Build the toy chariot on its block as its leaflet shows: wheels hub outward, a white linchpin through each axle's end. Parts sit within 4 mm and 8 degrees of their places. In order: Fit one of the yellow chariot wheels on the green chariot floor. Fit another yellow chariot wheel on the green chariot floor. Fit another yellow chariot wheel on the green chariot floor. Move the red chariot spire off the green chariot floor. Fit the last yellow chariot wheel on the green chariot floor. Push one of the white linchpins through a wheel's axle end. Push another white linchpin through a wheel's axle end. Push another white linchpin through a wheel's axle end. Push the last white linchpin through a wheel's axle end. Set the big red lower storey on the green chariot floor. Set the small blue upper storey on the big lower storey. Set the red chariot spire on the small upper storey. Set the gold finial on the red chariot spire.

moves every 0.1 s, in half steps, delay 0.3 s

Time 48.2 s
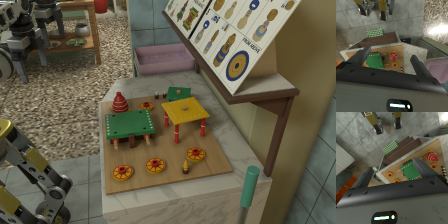C535 R391606457500600500516500599110e377564388 L389601516500600500516500599110e349565574

hold
B504500506
B515500520
B530501537
B542502552
L504502503 B548503560
R502500502 B548503561
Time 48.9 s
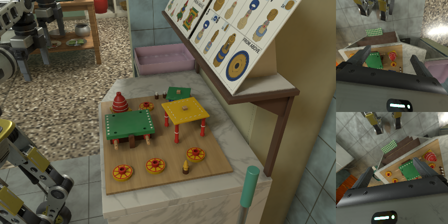C535 R394605459501600500512500599110e381564388 L390600518501600500512499599110e349565574

B543502554
L500500500 B532501541
B518500523
hold
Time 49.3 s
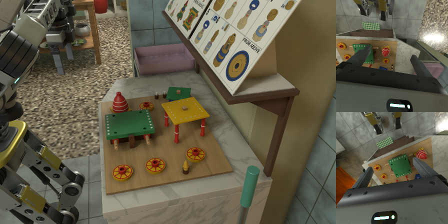C535 R415606471500600500494500600110e412564398 L400601528500600500494500600110e349565576

R494498498 L497498497
L499498497
hold
hold
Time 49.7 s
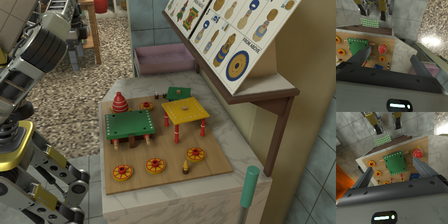C535 R421606476500600500488500599110e427564405 L403601532500600500488500599110e350565576

hold
hold
E499491
E496469
E493441
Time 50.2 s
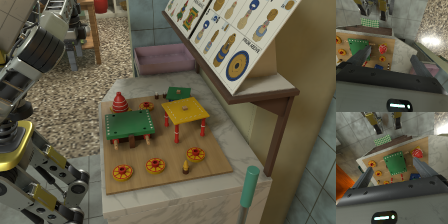C535 R421606475500600500489500599110e426564405 L403601532500600500489500599110e350565576

E491423
E491427
E494451
hold
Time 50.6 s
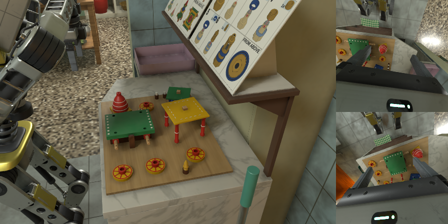C535 R421606475500600500489500599110e426564405 L403601532500600500489500599110e350565576

hold
hold
hold
hold
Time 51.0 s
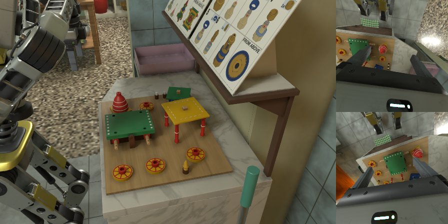C535 R421606475500600500489500599110e426564405 L403601532500600500489500599110e350565576

hold
E498503
E486520
E469544
E456564
E456564
E469544
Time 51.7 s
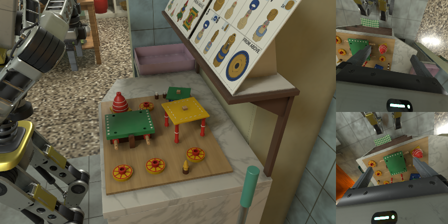C535 R421606475500600500489500599110e426564405 L403601532500600500489500599110e350565576

hold
hold
hold
hold
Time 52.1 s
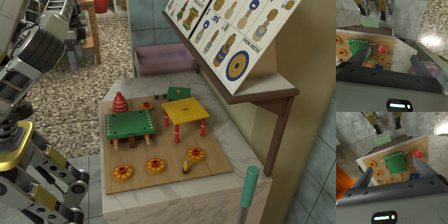C535 R421606475500600500489500599110e426564405 L403601532500600500489500599110e350565576

hold
hold
R507510491501504496500
R517526478501508492487
R530552462500516486500
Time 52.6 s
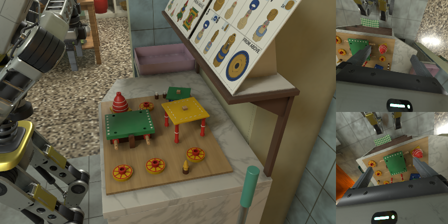C535 R421606475500600500489500599110e426564405 L403601532500600500489500599110e350565576

R540576447501522480471
R550590437500524476500e501520437
R553596431498526473480e498520443
R553598429496528471500e499522451
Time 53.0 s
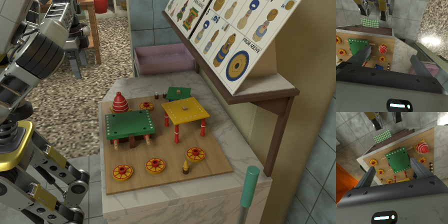C535 R425614469508600500497500600083e427565400 L403601532500600500489500599110e350565576

R553598427496528473493e504526460
R554598425494528473500
R554598425492528473500
R551600427492528474500
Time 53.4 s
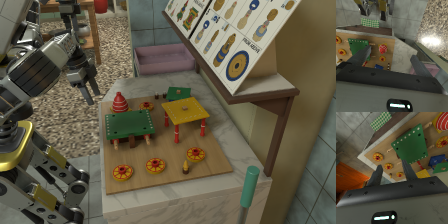C535 R437635455527596495517500599046e427570387 L403601532500600500488500599110e350565576

R551598427490528474500
R551594427488528474500
R549584430487526476500
R536568447490520482500
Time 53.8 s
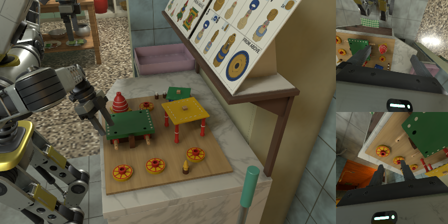C535 R448656439543589483537500593046e430578382 L403601532500600500489500599110e350565576

R523552465494512489500
R515534482e510536498
R507520493498502498500e507532493
R502508498
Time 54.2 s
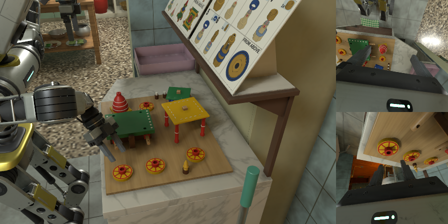C535 R457674425551580468553500585046e437590384 L403601532500600500489500599110e350565576

hold
hold
R502514498e503522494
R505528497e505538491
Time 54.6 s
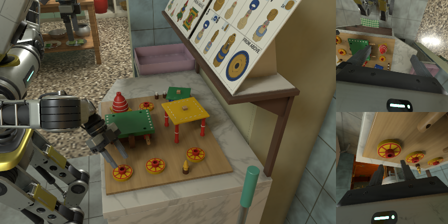C535 R458677424552579467553500585046e438594382 L403601532500600501489500599110e350565576

R505534495e505540493
R505532497
R502526498
R502516500
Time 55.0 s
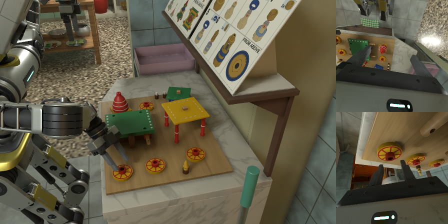C535 R459681424552579467553500585046e438598382 L403601532500600500489500599110e350565576

R500508500
hold
hold
R500500500500500500469
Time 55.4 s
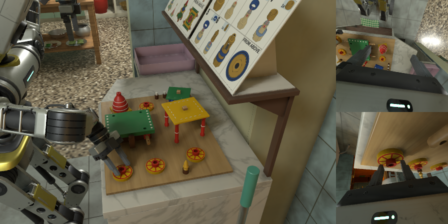C535 R459685424552579467553500585046e439603382 L403601532500600500489500599110e350565576

hold
hold
hold
hold
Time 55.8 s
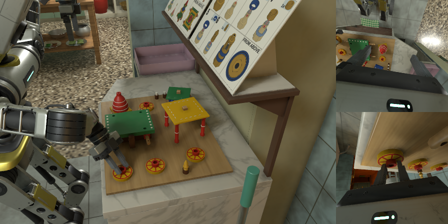C535 R459686423552579467553500585027e439603382 L403601532500600500489500599110e350565576

hold
R500488500
R500476500502502502500
R495472503510510516500
R489474508522520532500
R485478516536530546500
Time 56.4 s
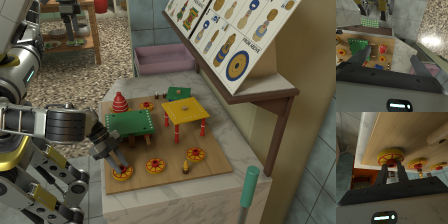C535 R459684424552579467553500584026e439602381 L403601532500600500489500599110e350565576

R483482522547536553500
R482486526555536553500
R482490528559536549500
R484496528564538546500
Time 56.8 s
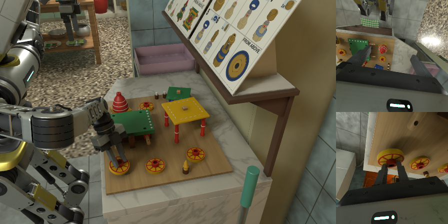C535 R457679426524594478567500574026e435599374 L403601532500600500489500599110e350565576

R487500530567538542500
R489508531569538539500
R492512529568536532500
R496512526561532523500
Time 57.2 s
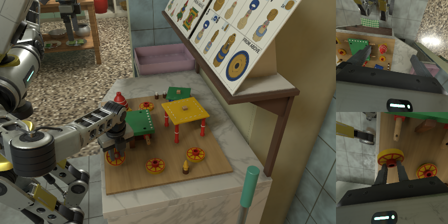C535 R453677432488597521585499553026e427605361 L403601532500600500489500599110e350565576

R499512522550526516500
R497512518535518511500e480526487
R498512512521512507500e491514495
R497510508
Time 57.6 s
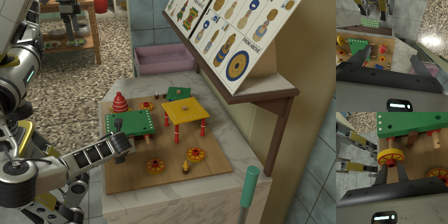C535 R452679438480573566596500530026e417617351 L403601531500600500489500599110e350565576

R497510506504502501500
hold
hold
hold
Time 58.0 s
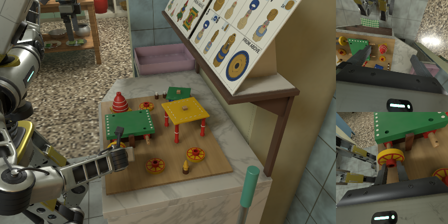C535 R452681440483562577598500522026e414621350 L403601532500600500489500599110e350565576

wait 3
R500500502
R499502506
R499502510
R496500512
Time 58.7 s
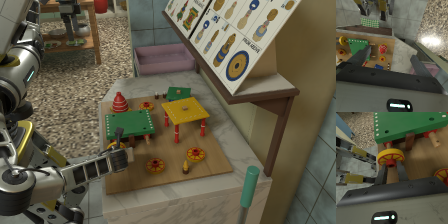C535 R452682441483561577598500522026e414622350 L403601532500600500489500599110e350565576

R496500512
R498500512
R499500510
R499500510
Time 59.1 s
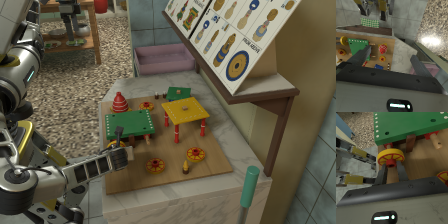C535 R451682443483561577598500522026e415622350 L403601532500600500489500599110e350565576

R499500510
R496500512
R496500512
R498500512
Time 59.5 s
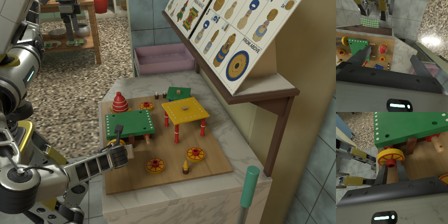C535 R451682445483561577598500522026e416622351 L403601532500600500489500599110e350565576

R498500512
R497500510
R497498510
R498498512
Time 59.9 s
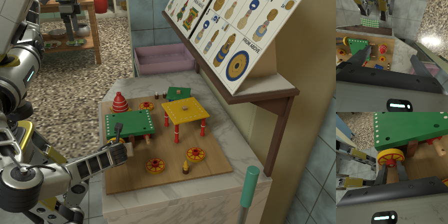C535 R450682448483561577598500522026e418623352 L403601532500600500489500599110e350565576

R498500512
R498502512
R497500510
R497500508
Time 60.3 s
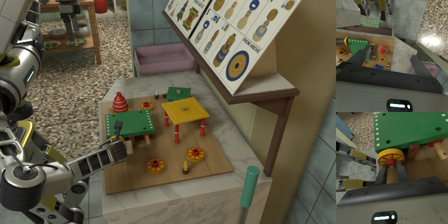C535 R450682450483561577598500522026e419623353 L403601532500600500489500599110e350565576

hold
hold
hold
R502500500500500500510
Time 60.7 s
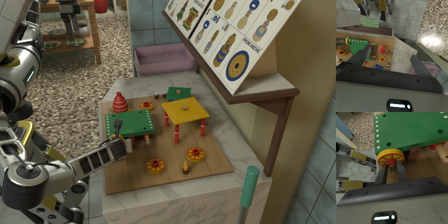C535 R449682452483562577598500522026e420623354 L403601532500600500489500599110e350565576

hold
R500500500
hold
hold
hold
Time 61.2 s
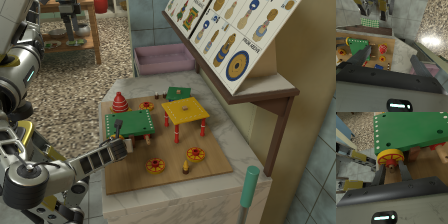C535 R449682452483562577598500522036e420623354 L403601532500600500489500599110e350565576

hold
R502496488
R508492475
R525482467498508500500
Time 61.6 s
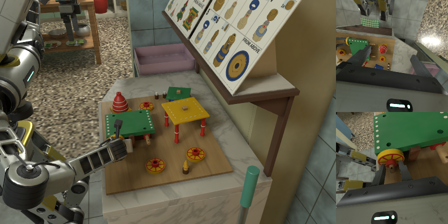C535 R449682452483562577598500522036e420623354 L403601532500600500489500599110e350565576

R547476469496520499500
R580478480494536501500
R606486494490550501503e522474515
R621492502488558500500e536464528
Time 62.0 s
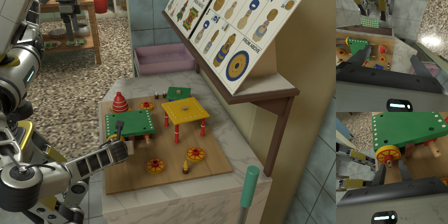C535 R453679447486562577598500518036e418622352 L403601532500600500489500599110e350565576

R627492503490562501505
R627494503490564502500
R625496504489564504500
R627498505489564504500
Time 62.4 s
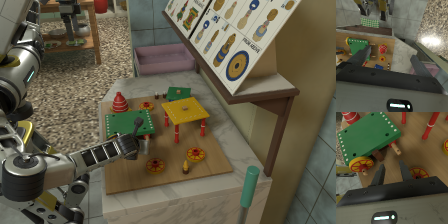C535 R476677445514568572598501481045e421617354 L403601532500600500488500599110e350565576

R627500505489564506500e559456596
R619498503489562506500e551480594
R607498502491558507500e542488595
R583500502493544505500e531500579
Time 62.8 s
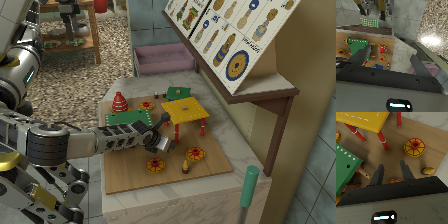C535 R503676446541574554579501439044e432606368 L403601532500600501489499599110e350565576

R556502502495530503500e518504557
R530510500498518502500
R514510500
R504510501
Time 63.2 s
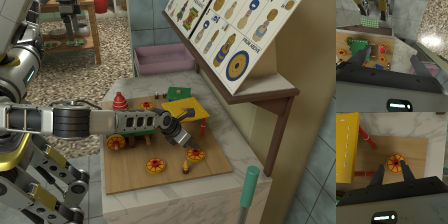C535 R524676447553579531550500413044e442604389 L403601532500600500489500599110e350565576

R502504500
hold
R500500500500502500500
hold
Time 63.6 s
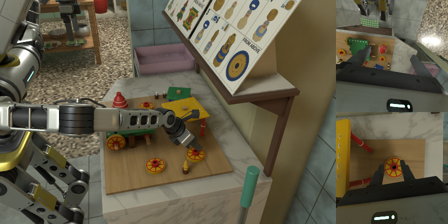C535 R526677447554579529547500412044e443605392 L403601532500600501489500599110e350565576

hold
R500514500
R502526500
R504534501
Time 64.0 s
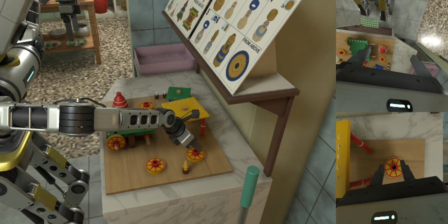C535 R526677447555579529546500411044e443605392 L403601532500600500489500599110e350565576

R504532501
R502526500
R502516498
R500506500
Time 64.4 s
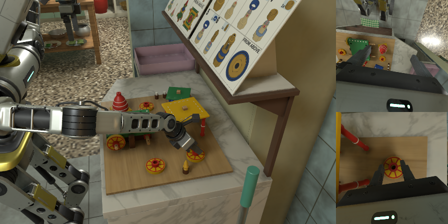C535 R526683447555579529546500411044e443608393 L403601532500600500489500599110e350565576

hold
hold
R500500500500500500471
hold
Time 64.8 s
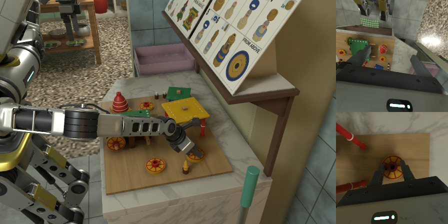C535 R527686447555579529546500411044e444611394 L403601532500600500489500599110e350565576

hold
hold
hold
hold
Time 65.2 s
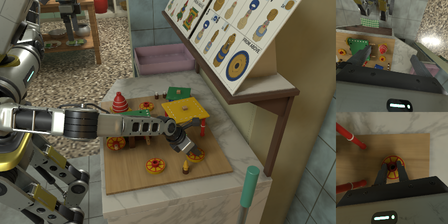C535 R527685447555579529546500411027e444611394 L403601532500600500489500599110e350565576

R500488500
R498476500498502502500
R491468495494518513500e501480506
R479468491490536529500e501474522
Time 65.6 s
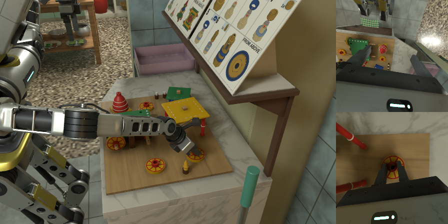C535 R527685447555579529546500411027e444611394 L403601532500600500489500599110e350565576

R464462487488550543500
R448462482488560551500
R438464483494564556500
R433470486499564559500
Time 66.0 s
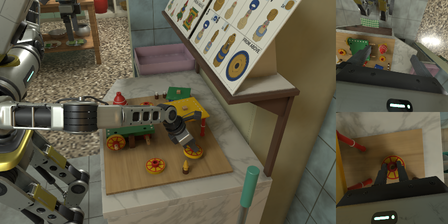C535 R524679446547587515530501405027e444606396 L403601531500600501489500599110e350565576

R431478490508564558500
R428484495514566557500
R430490498520566554500
R433498500527566551500
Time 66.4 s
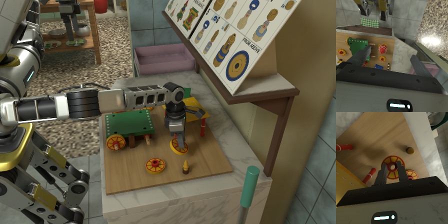C535 R511671442511599499483501401027e444602405 L403601532500600500489500599110e350565576

R437508503533566547500
R439514505540564542500
R444524510545564537500
R450530513546564531500
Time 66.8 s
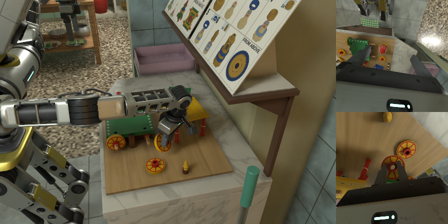C535 R496670442477595519439500421027e445606403 L403601532500600500489500599110e350565576

R461536514543556523500
R476536515536544515500
R486530512525530510500
R493522509516520504500
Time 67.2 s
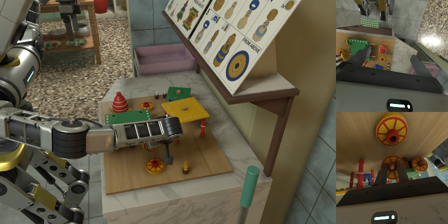C535 R484676445474574563408500461027e438616377 L403601531500600500489500599110e350565576

R497514506510512501500
R499508504506506501500
R500504502
hold
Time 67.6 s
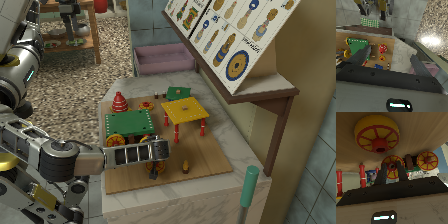C535 R482681447482563575403500476027e434621371 L403601532500600500489500599110e350565576

hold
hold
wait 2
R500500502
R501500504502502500500
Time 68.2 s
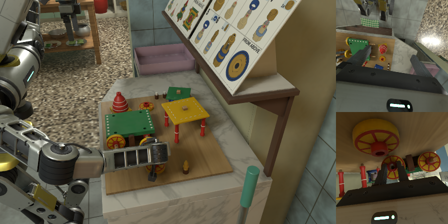C535 R482682447483562576402500478027e433622370 L403601532500600500489500599110e350565576

R499500508
R497500510500500500500
R496500512e503492505
R498500512e505492507
R498500512
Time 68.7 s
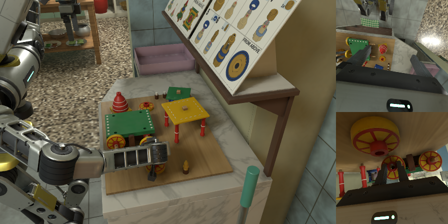C535 R482682448483561577402500479027e433623370 L403601532500600500489500599110e350565576

R498500512
R498500512
R499500510
R497500510
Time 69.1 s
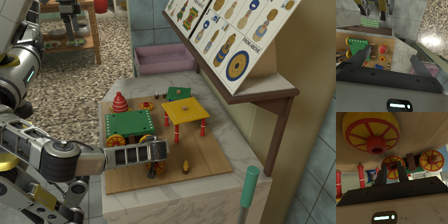C535 R481682451483562577402500478027e434621371 L403601532500600501489500599110e350565576

R496500512
R498500512
R498498512
R498498512
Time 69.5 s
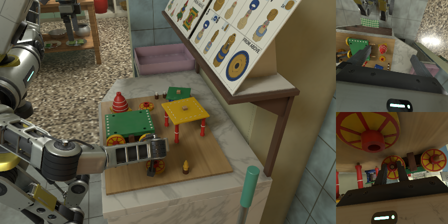C535 R481682453483562577402500478027e435622372 L403601532500600500489500599110e350565576

R496500512
R496500512
R499500510
R499500510
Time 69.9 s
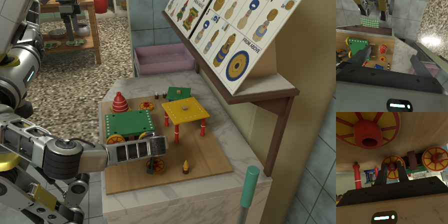C535 R480682456483562577402500478027e435621373 L403601532500600500489500599110e350565576

R499500510
hold
R500500502
hold
